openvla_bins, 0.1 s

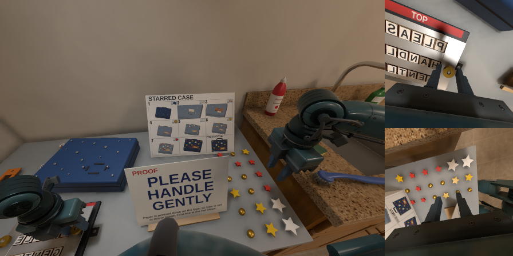R 244 124 394, 0 78 63, 15 62 -77, 35. L -346 296 401, 0 78 63, 97 -17 20, 35. Base. Camera 537, 0 -78 -62

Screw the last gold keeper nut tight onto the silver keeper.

128 128 128 128 128 128 80 128 128 128 128 94 99 81 128 128 128
